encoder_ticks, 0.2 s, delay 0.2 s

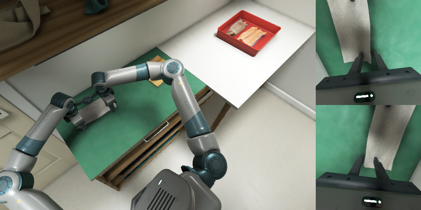R joints 108 25 -103 88 103 -84 -30, 670 -117 14, 7 0 -100, 100 0 7, 43. L joints 99 19 -88 83 94 -94 -25, 675 62 14, 6 0 -100, -100 -1 -6, 41. Torso joints 458. Base. Camera 91 27 903, 39 -35 -85, -66 -75 0
3278,2334,876,3048,3220,1095,1711,43,3173,2268,1043,2996,3121,982,1761,41,458,0,0,2048

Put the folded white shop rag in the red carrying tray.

3275,2333,874,3049,3214,1097,1707,38,3170,2266,1041,2991,3118,984,1757,38,458,0,0,2048
